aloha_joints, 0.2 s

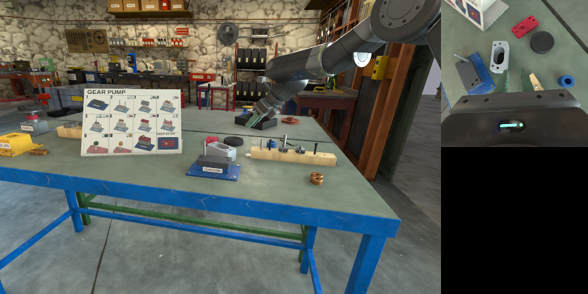R joints -39 55 44 25 49 139, 673 503 150, 23 59 -78, 93 -37 0, 25. Torso joints 449. Base. Camera -157 395 367, 90 25 -36, 27 -96 2
[-0.672, 0.963, 0.760, 0.433, 0.853, 2.428, 0.22, 0.449, 0.000, 0.000, 0.000]

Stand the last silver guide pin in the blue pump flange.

[-0.630, 1.010, 0.691, 0.336, 0.930, 2.522, 0.22, 0.449, 0.000, 0.000, 0.000]
